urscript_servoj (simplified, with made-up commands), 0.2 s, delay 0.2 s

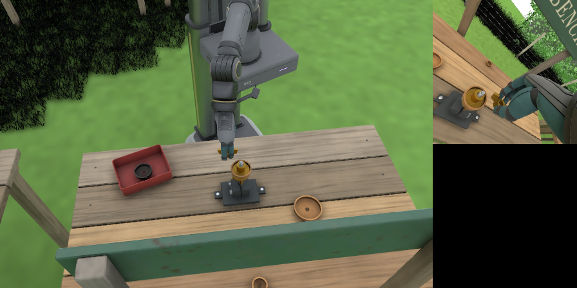R joints 20 28 -21 86 22 32 -18, 518 -311 994, 0 -1 -100, 84 -54 1, 11, tips 13 26 104, 20 49 105, 5 50 105. Torso joints 527. Camera 1015 -580 1740, -56 27 -78, 46 89 -3
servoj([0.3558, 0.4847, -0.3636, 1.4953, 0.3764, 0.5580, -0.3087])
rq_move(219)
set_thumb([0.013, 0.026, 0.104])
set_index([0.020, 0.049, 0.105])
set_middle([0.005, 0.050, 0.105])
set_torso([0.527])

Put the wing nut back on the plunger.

servoj([0.2977, 0.5261, -0.3544, 1.4652, 0.3552, 0.5448, -0.2609])
rq_move(255)
set_thumb([0.014, 0.034, 0.103])
set_index([0.019, 0.045, 0.104])
set_middle([0.005, 0.046, 0.104])
